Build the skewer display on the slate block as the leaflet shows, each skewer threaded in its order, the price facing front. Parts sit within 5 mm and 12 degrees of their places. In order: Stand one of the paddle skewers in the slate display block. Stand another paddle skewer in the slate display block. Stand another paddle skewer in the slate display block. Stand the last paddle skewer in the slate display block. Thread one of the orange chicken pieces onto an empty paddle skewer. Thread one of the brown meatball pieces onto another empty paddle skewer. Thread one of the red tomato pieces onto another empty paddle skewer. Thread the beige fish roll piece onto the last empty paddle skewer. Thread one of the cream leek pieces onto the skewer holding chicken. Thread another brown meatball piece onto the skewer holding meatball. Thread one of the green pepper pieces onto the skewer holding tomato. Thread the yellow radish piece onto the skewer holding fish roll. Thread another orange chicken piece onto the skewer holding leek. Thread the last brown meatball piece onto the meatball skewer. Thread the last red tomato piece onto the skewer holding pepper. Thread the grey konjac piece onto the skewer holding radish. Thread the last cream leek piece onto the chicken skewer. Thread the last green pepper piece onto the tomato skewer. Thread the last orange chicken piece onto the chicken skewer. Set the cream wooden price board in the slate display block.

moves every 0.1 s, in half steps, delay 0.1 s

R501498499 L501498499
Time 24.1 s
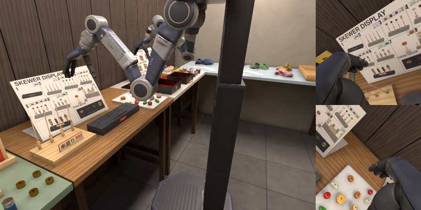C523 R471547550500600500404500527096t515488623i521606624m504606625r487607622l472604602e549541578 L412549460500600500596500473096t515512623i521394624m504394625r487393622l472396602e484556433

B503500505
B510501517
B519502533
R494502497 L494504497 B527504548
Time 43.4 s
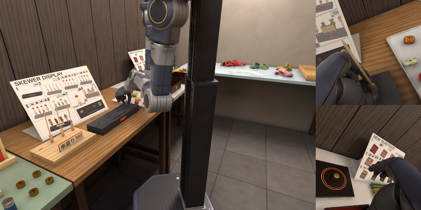C523 R491558606482594529450466580096t515488623i521606624m504606625r487607622l472604602e490564517 L449605518507595532593506463007t516469625i516437625m506456571r490459563l478460555e496563417

Lm500500502r500500502l501500502
Lm500500502r500500502
Lr500500502l500500502
L501498496r500501501
L497492489
L493484479t500503500i500497500l501500501
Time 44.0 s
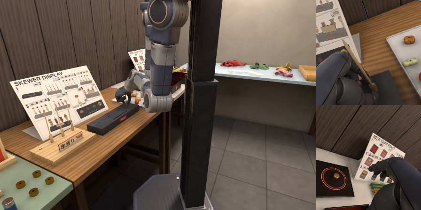C523 R491558606482594529450466580096t515488623i521606624m504606625r487607622l472604602e490564517 L448605517507595532593506463008t515469625i515437626m507456574r490460566l478460559e497563416

L488474467
L483468455
L475466440
L468470428l500501500
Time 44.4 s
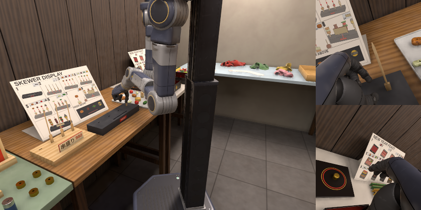C523 R491558606482594529450466580096t515488623i521606624m504606625r487607622l472604602e490564517 L444598508507595532593506463012t515472625i515434626m506456574r490460566l479460559e502564412

L463474416499502499500
L458480409
L456486409
L456490409499500499500
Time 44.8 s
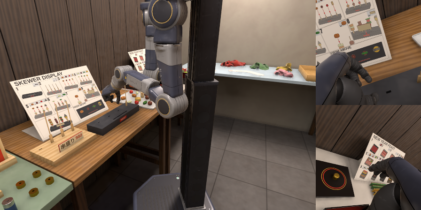C523 R491558606482594529450466580096t515488623i521606624m504606625r487607622l472604602e490564517 L435594489507595531593505463012t515472625i515434626m506456574r490460566l479461559e511564409

L456490406
L456490406
L454492408499502499500
L454492408
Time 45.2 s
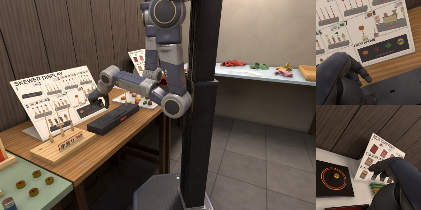C523 R491558606482594529450466580096t515488623i521606624m504606625r487607622l472604602e490564517 L425592469509595531592504462012t515472625i515434626m506456574r490460566l479461559e513564411

L454492408
L454494408499500499500
L453494409
L453492409
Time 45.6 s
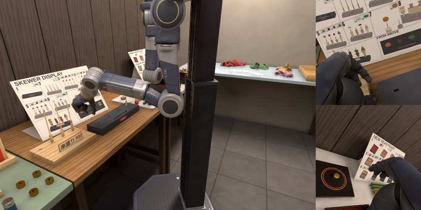C523 R491558606482594529450466580096t515488623i521606624m504606625r487607622l472604602e490564517 L414590449509595530592503462012t515472625i515434626m506456574r490460566l479461559e506564413

L454492408499500499500
L454492408
L451494410499502499500
L446494413
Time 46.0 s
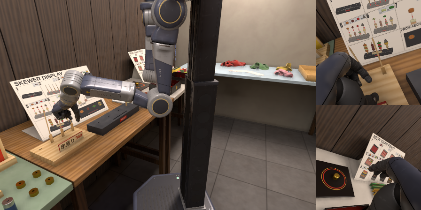C523 R491558606482594529450466580096t515488623i521606624m504606625r487607622l472604602e490564517 L403589429511595530592502461012t515472625i515434626m506456574r490460566l479461559e494563413

L434492424
L424494440499500499500
L416504462
L417516486497500500500
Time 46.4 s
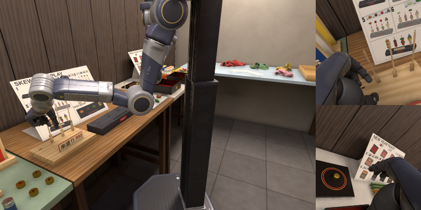C523 R491558606482594529450466580096t515488623i521606624m504606625r487607622l472604602e490564517 L387589415512595530592501461012t515472625i515434626m506456574r490460566l479461559e475558408

L445534509
L477548522
L497544523
L506532514
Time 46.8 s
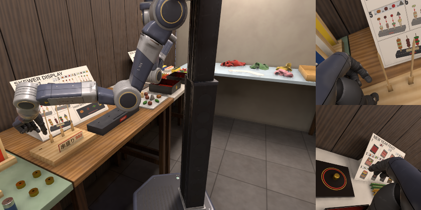C523 R491558606482594529450466580096t515488623i521606624m504606625r487607622l472604602e490564517 L379597418513595529592500460012t515472625i515434626m506456574r490460566l479461559e470555408

L504516507
L503504503
hold
hold
L506506506
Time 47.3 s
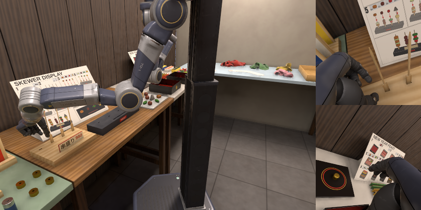C523 R491558606482594529450466580096t515488623i521606624m504606625r487607622l472604602e490564517 L379600419512595529592500461012t515472625i515434626m506456574r490460566l479461559e471555409

L510514513
L513518519
L514520520500502500500t500495500i500504500
L513520519i500505500
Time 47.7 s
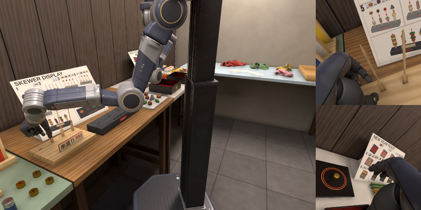C523 R491558606482594529450466580096t515488623i521606624m504606625r487607622l472604602e490564517 L381603422512595529592500460012t515472625i515434626m506456574r490460566l479461559e473557410

L510516516t499495500i500506500
L506508509t500495500i501506500
Lt500495500i501506500
Lt500495500i501506500
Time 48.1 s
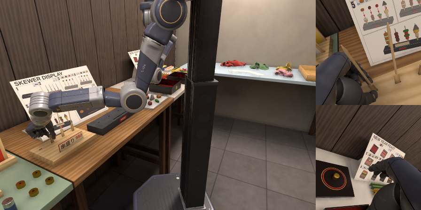C523 R491558606482594529450466580096t515488623i521606624m504606625r487607622l472604602e490564517 L382606425512595528592500460001t515465625i516442626m506456574r490460566l479461559e474557411

Lt500495500i501506500
Lt500495500i500503500
Lt500498499i500504499
Lt500494498i501508497m500500499r500499499
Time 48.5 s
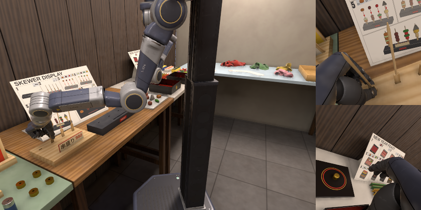C523 R491558606482594529450466580096t515488623i521606624m504606625r487607622l472604602e490564517 L382606425512595528592500460000t515461625i516445627m506456574r490460566l479461559e474557411

L501500499t501490496i502512495m500500497r500500497l501499498
Lt501488495i502512495
Lt501487495m500500497r500500497l501500497
Li502510496m500500497r500500497l500500498
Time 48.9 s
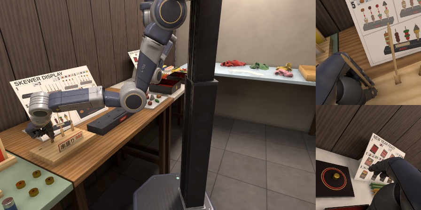C523 R491558606482594529450466580096t515488623i521606624m504606625r487607622l472604602e490564517 L382606425512595528592500460000t515462624i517448626m506456571r490460563l479460557e474557411

Lm500500497r500500497l500500498
L504498499m500500497r500500497l500500498
L504488499
L504474499t501488496m500500497r500499497l500499498
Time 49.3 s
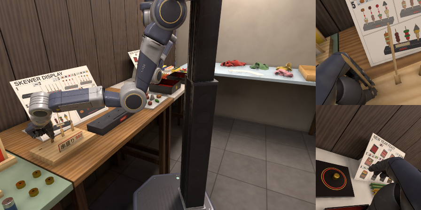C523 R491558606482594529450466580096t515488623i521606624m504606625r487607622l472604602e490564517 L382605425512595528592500460000t515462624i517448626m507456567r490460560l479461554e474557411

L501460499
L503452500t503487496i501509496m500500497l500499498
L514440503
L532436507i501507497m500499498r499499499l500499498
